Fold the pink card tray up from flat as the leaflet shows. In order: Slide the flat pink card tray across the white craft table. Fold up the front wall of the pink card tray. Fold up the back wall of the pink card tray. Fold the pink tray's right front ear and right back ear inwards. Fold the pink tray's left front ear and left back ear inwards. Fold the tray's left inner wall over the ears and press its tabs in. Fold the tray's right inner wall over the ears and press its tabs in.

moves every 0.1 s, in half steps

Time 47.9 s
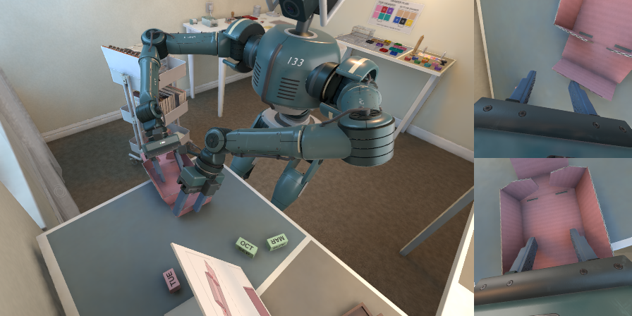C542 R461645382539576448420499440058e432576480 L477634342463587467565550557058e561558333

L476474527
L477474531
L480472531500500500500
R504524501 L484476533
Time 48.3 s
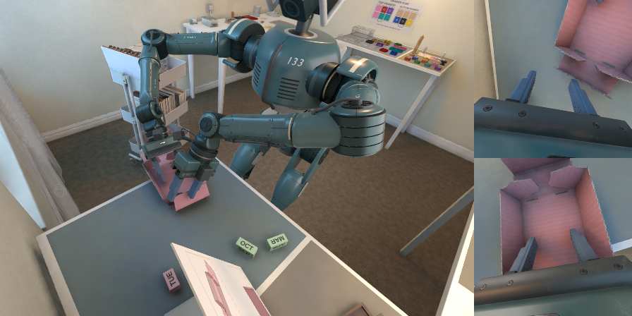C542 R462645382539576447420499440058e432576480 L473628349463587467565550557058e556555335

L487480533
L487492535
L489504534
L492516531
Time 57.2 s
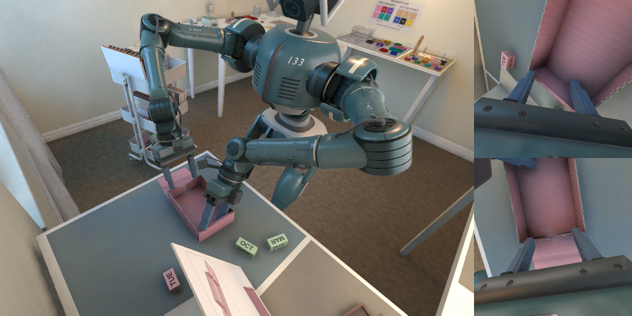C542 R472637370526591468424498435067e440558454 L495641336470583454555555563061e569560329

L483484511
L489488503506506503500
hold
hold
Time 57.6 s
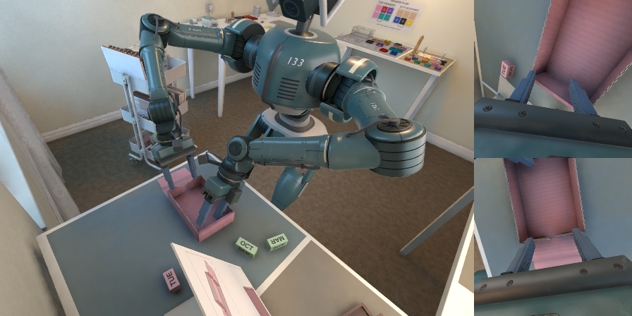C542 R472637370526591468425498434066e440558454 L493638338466586463559550563059e573559329

hold
hold
R499516501503500500500 L496500501516504496500
R500502500503500500492 L494496506530508496500
R500486503513504507500 L493496510534510500500
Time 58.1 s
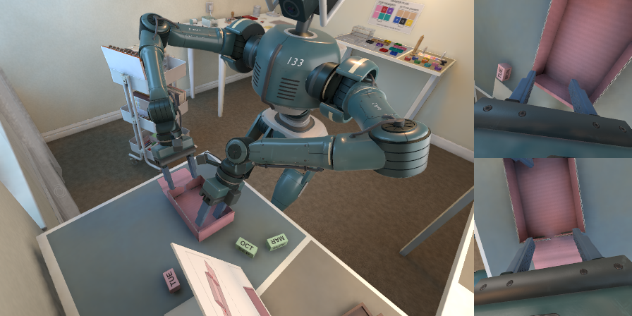C542 R472637370525591468425498434066e440558455 L492638338467590473561542567059e575559328

R497470508521510516500 L496504513533512504500
R483468520516510524500 L499508513533512504500
R465478533506508528500 L497510511533512504500e525516494
R453490538499508530500 L496510513533512507500e521520496
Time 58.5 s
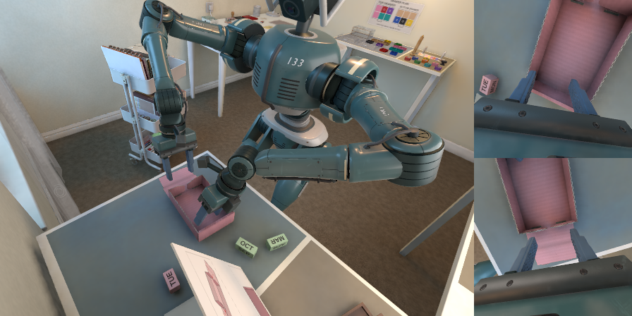C542 R468631374509597476421492439058e443547453 L491639341463593499566527570059e581562327

R452498540494508531500 L496510513533512507500
R452506540496508533500e500476523 L499510513531512506500
R451512538496508533500e492498520 L499510513531512506500
R452520534497508531500e490510513 L496510513533512504500
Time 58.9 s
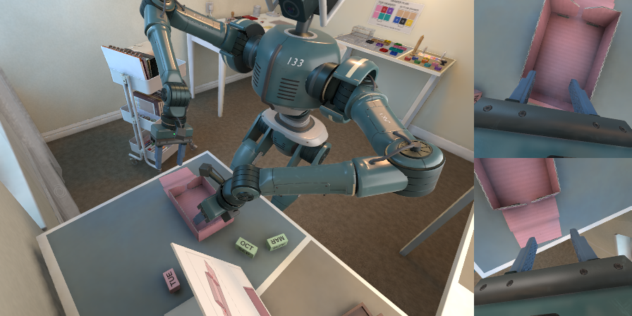C542 R458632382485595473422471445058e443541458 L491641344460588523571514568059e584569326

R456526527497508531500e490520504 L496510513534512506500
R460536520496508533500e486540497 L497510514533512507500
R466542514496506530500e483556492 L497512511528512506500
R480544506497504520500e482560496 L499528507520508503500
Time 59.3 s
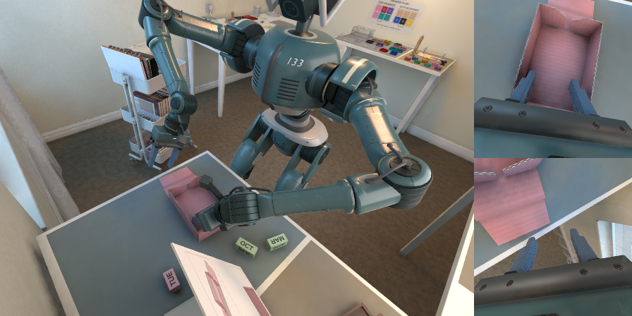C542 R449639387462588472428453450058e440549458 L490643346459579547577502564059e584578327

R494540500e486556497 L500544503
R500526500e492534500 L501534501
L503524500
hold
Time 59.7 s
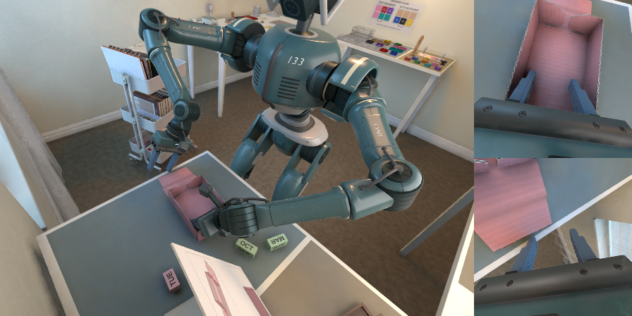C542 R449642387459586471429449451057e439556458 L490646346459576551578500563058e583581327

hold
R507510493
R514506489501502499500
R516502487
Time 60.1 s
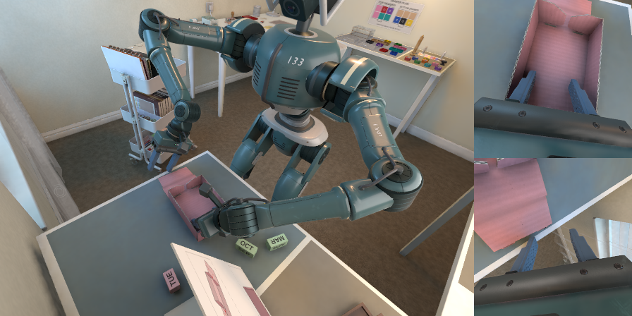C542 R449642387458586472429450451057e439556457 L490646346459576551578500563058e583581327

R511498489
R504492493
R503484492
R504478490
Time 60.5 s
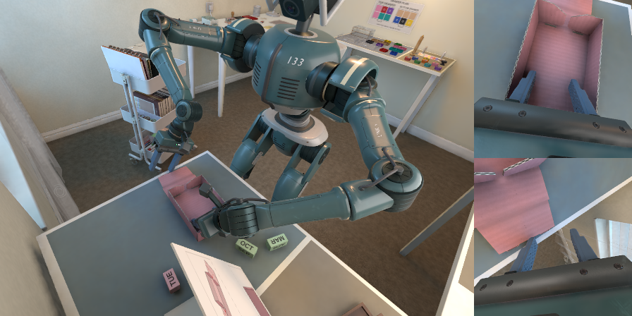C542 R450641386458587473428450451058e440555456 L490646346459575551578500563058e583581327

R508474486
R514470480 L503524503497500497500
R521470470
R530476462
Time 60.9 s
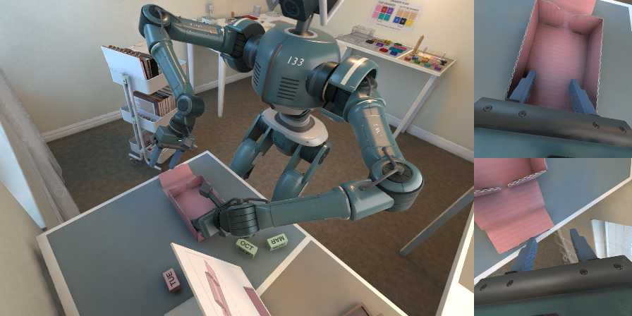C542 R453635383458587473429450451058e441552455 L490646346458576550578500563058e583581327

R531482458
R513482482
R486482514497500497500
R462504544487498490500
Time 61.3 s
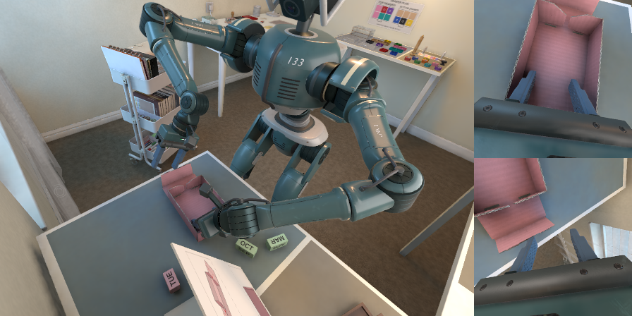C542 R456631380459587472428450451058e442550454 L490646346458575551578500563058e583581327

R455536554477496483500e455526605
R470556535473496479500e462544592
R493556504472496477500e476554558
R508538477473496479500
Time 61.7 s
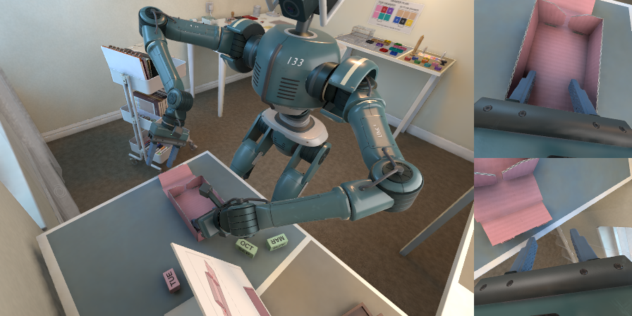C542 R449639387472585455423452458058e434558472 L490646346458576551578500563058e583581327

R513514465475496483500
R514500463493498496500
R513500467511500508500
R510508470524502518500 L503524503
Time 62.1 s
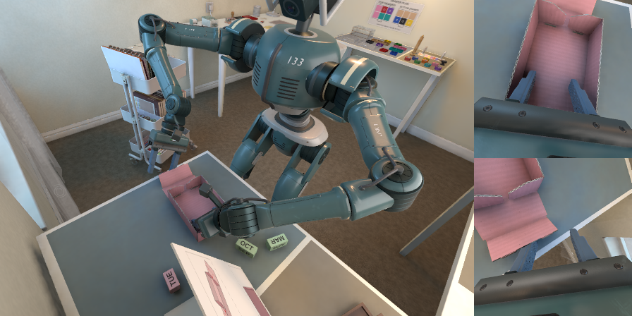C542 R452640381476583449421453460058e434561469 L490646346458576550577501563058e583581327

R508518477530504521500
R506520483533508524500e538484408
R506510489530508524500e542484415
R508510489518504516500e530492445
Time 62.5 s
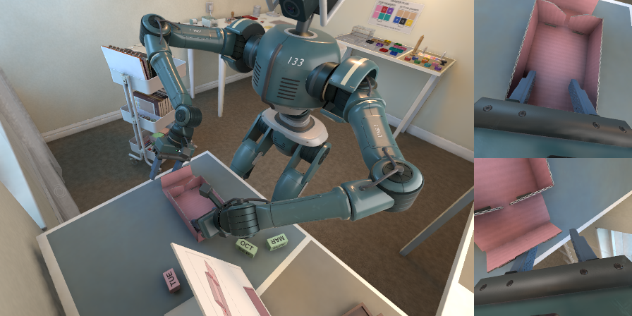C542 R453642378461587469428450452058e442558451 L490646346458576550577500563058e583581327

R510506484
R510500484
R504492490
R501482493
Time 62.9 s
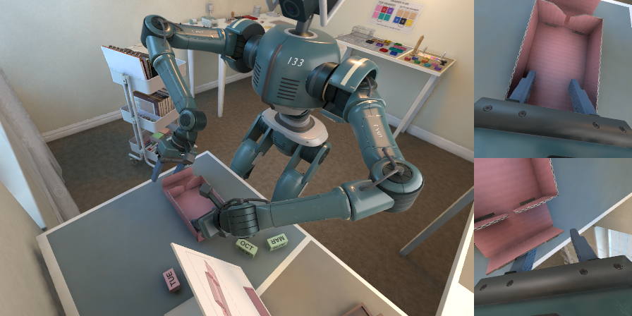C542 R455642376459587472429450451059e444557447 L490646346458576550577500563058e583581327

R503472492
R506466489
R508466486
R506478489
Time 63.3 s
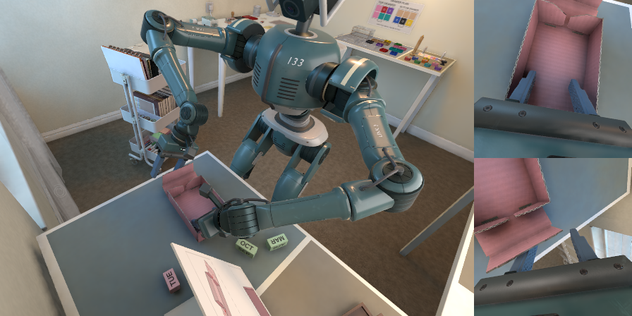C542 R456635374459587472429450451058e444554447 L490646346458576550577500563058e583581327

hold
hold
R499502499
R501500496
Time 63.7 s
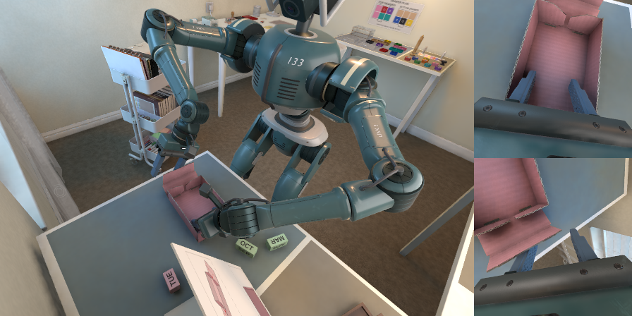C542 R456634374459586472429450451058e445553447 L490646346458576550577500563058e583581327

R508490483
R517480469
R521474465
R525474469
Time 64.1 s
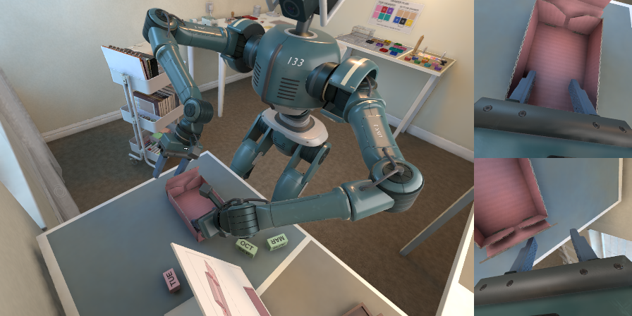C542 R460630369459587472429450451059e447552444 L490646346458576550577500564058e583581327

R528476475
R530482479
R530492479
R530502479
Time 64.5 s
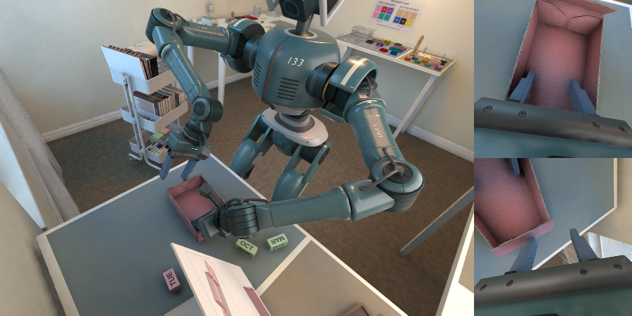C542 R467626364459586472429450451058e451551439 L490646346458576550577500564058e583581327

R530514482
R525522489
R521528493
R517530497e513508484
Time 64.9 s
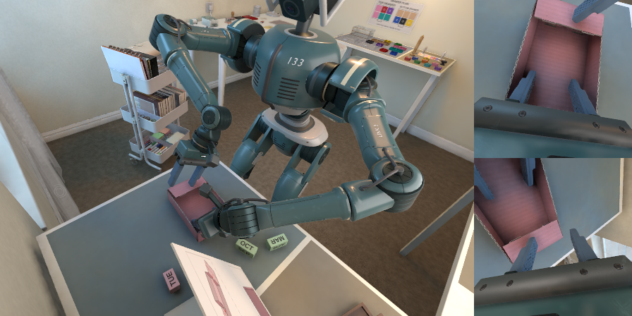C542 R472630362458586472428450451058e455553434 L490646346458576550577500564058e583581327

R513530499
R508532500
R501532504
R496526507
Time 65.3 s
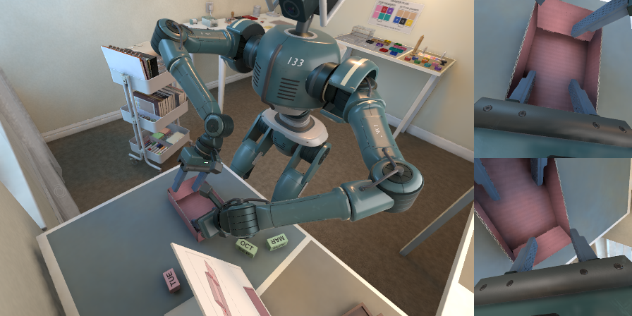C542 R474636363459586471428450451058e456556432 L490646346458576550577500563058e583581327

R494518506
hold
hold
hold
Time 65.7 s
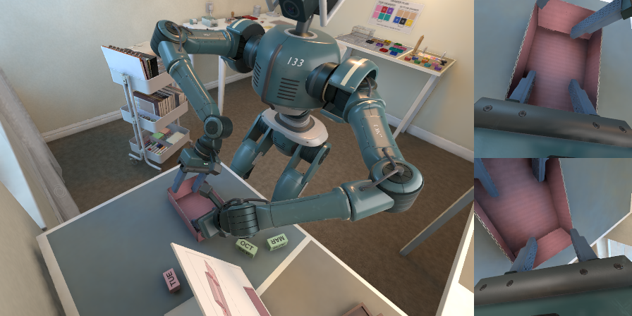C542 R473638363459587472428450451058e455557432 L490646346458576550577500563058e583581327

R493502507500514500500
R486502517500526500500
R484502521500530500500
R484506521503528500500
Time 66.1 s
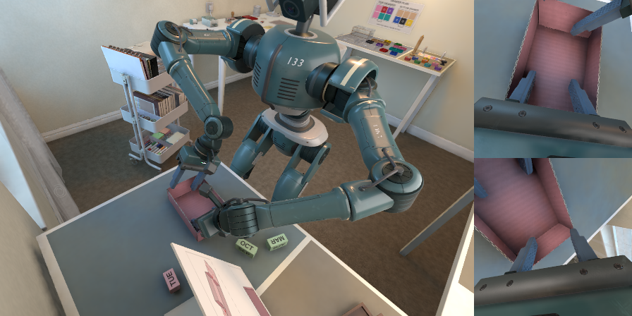C542 R471638366455587478421450465059e455557432 L490646346458575551577501563058e583581327

R487514516
R492522508
R494524503503492503500
R494524500507484504500
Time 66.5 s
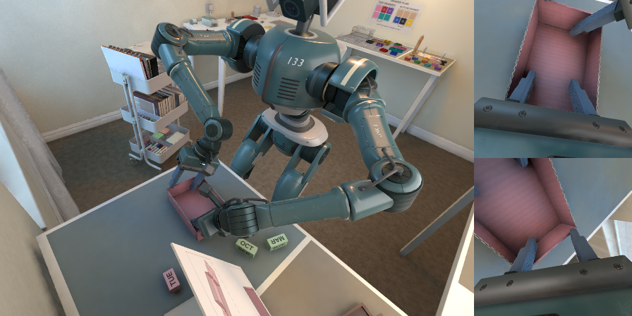C542 R471640368453586479421449465059e455558432 L490646347458575551577501563058e583581327

R494528500510484504500
R494530500511486506500
R494538500513490504500
R496542501514494503500
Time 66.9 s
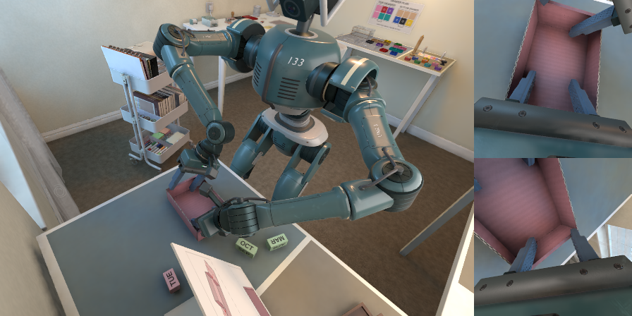C542 R470640367450584480426446459060e457558430 L490646347457575550577501564058e583581327

R497542503511494500500
hold
hold
hold
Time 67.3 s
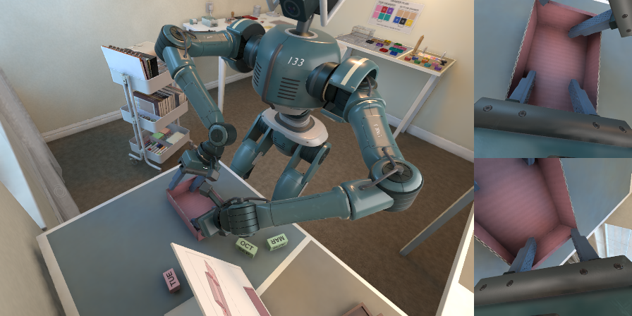C542 R470640367448583481428445459061e459559429 L490646347457575550577501564058e583581327

R501510493501486484500
R506486483494478480500
R506482483496482484500
R503486492499492493500
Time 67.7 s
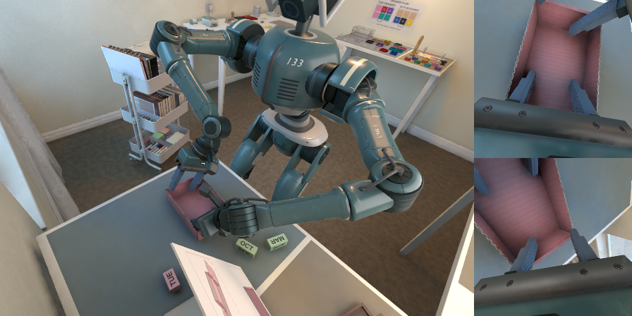C542 R471638365457586473427449454058e455557433 L490646347458575551577500564058e583581327

hold
R500502497
R500502497500498497500
R506500494500496486500
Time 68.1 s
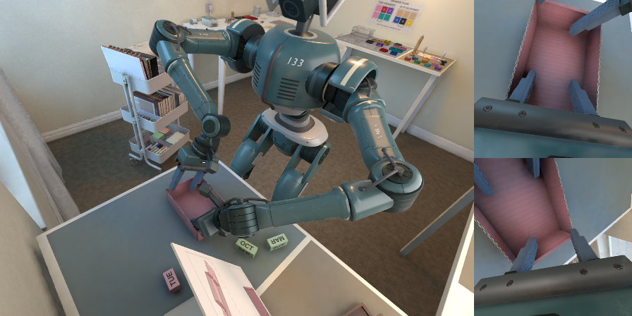C542 R471637365458587473427450453058e454557434 L490646347458575551577500564058e583581327

R507488493500496475500 L506518500
R504454493500498480500 L506494500
R500422497500498489540 L506462500496502496500
R493424510499494484540 L503422497493502496500
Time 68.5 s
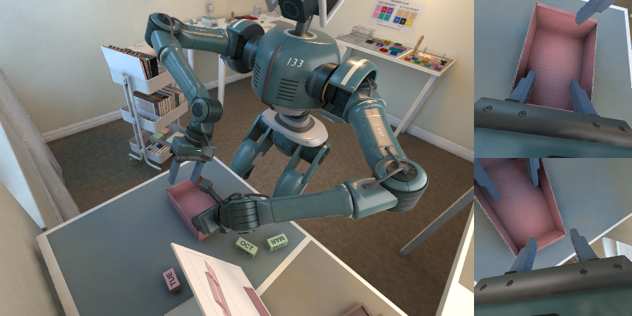C542 R472628363471591472422460452058e450553439 L490643347459576550577500563059e584579327

R483446528497490472540e458482568 L507406496490500493540
R480462537499486465540e451498581 L518424493489500492540
R489466540499486465534 L531448494492500492540
R496474544499486465500 L538462493493500493540
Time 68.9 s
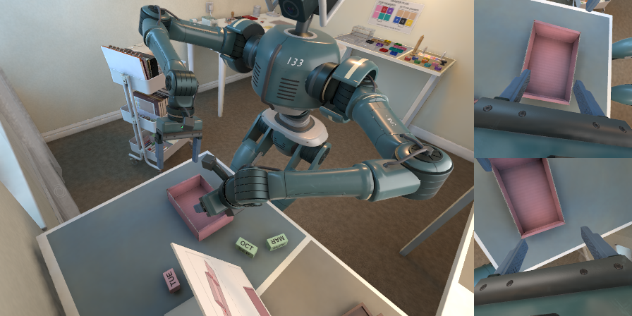C542 R469617372498595469420480444098e441552455 L495626345464582544577500563081e588569326

R499476547499486465500 L540462494492500494534
R501478552497486463500 L540460494490502493500
R504482549499488467500 L538460493492502492500
R503490531499492479500 L538462493493500493500e528470506
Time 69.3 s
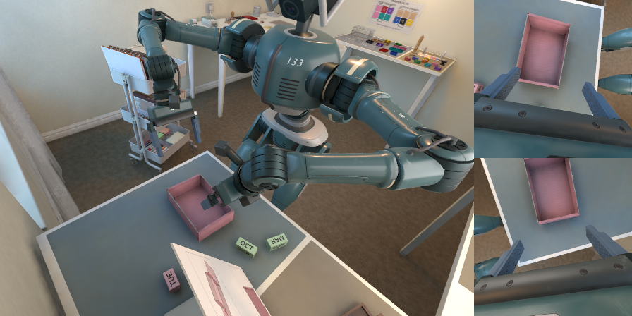C542 R469613382524592468423498437110e434558470 L503617344468587539578500563110e595564327

L538464493493500493500e528474506
R501500499501500499500 L524478496496500496500
hold
hold
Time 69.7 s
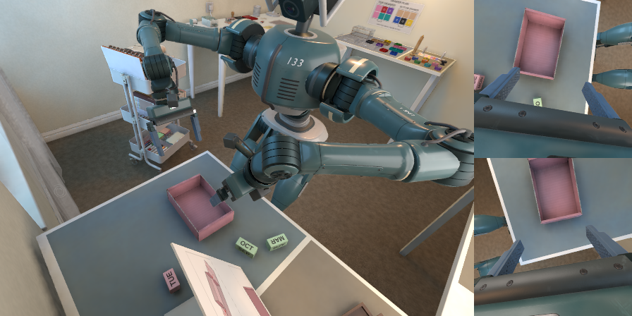C542 R470612382526591468423500436110e434559472 L508613343470588536577500563110e599561328

hold
L500500500
hold
R501502501
L501498501
hold
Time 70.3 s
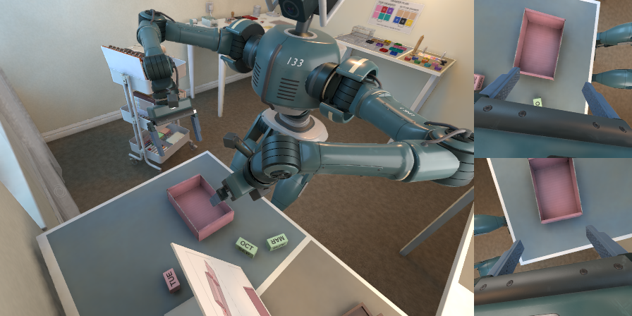C542 R470613382526591468423500436110e434559472 L508613343470588536578500563110e599561328

hold
R500500500
hold
hold
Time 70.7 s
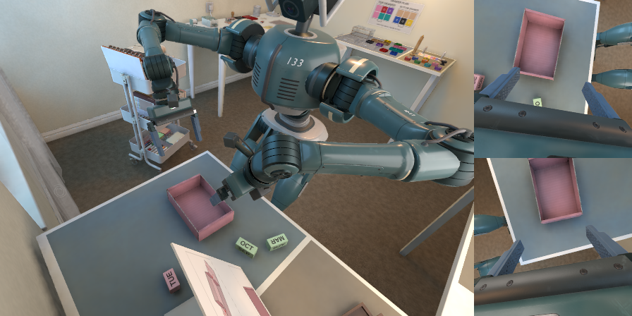C542 R470613382526591468423500436110e434559472 L508613343470588536578500563110e599561328

hold
hold
hold
hold
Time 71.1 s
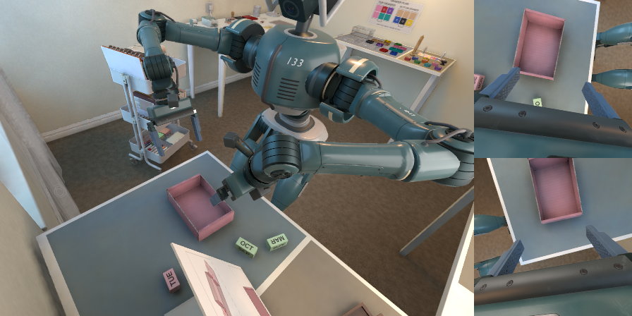C542 R470613382526591468423500436110e434559472 L508613343470588536578500563110e599561328

done
